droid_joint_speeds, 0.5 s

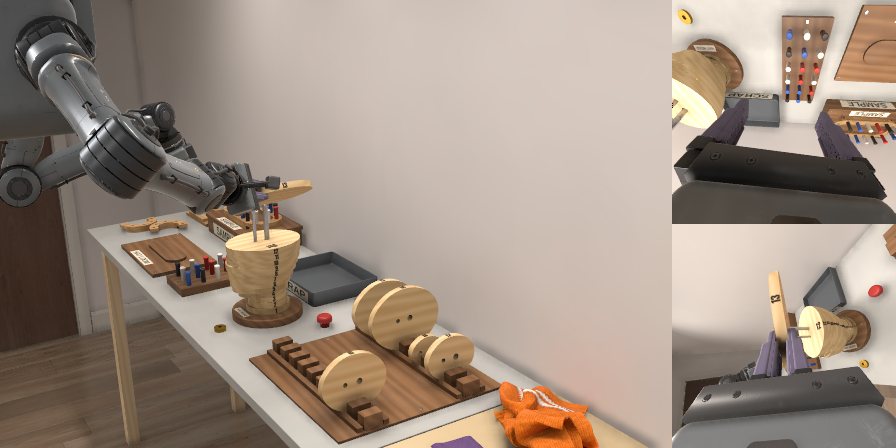R joints 26 72 -72 131 8 -8 -60, 404 -118 352, 59 74 -33, 8 -45 -89, 13. L joints -24 1 2 137 33 -94 -33, 336 300 259, 34 0 -94, 0 100 0, 94. Torso joints 610. Base. Camera 7 -1783 818, 30 90 -30, 94 -33 -4

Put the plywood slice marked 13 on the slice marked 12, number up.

[-0.17, -0.72, -0.08, -0.44, 0.30, 0.26, 0.06, 1.00, 0.00, 0.00, 0.00, 0.00, 0.00, 0.00, 0.00, 0.00, 0.000, 0.000, 0.000, 0.000]
